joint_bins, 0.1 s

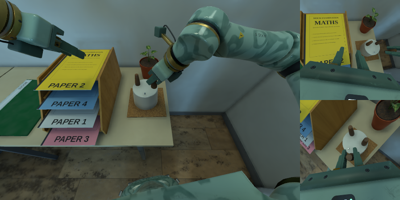R joints 106 43 -77 128 -131 88 19, 496 -69 197, 40 40 -82, 69 -73 -2, 20. L joints 137 55 -95 123 -114 81 22, 533 163 302, 57 -28 -77, -47 -88 -2, 37. Torso joints 190. Base. Head -10 53. Camera 209 -12 454, 60 -10 -80, -17 -99 0

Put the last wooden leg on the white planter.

127 126 127 127 126 127 129 0 128 128 128 128 128 128 128 85 128 128 128 128 128 128
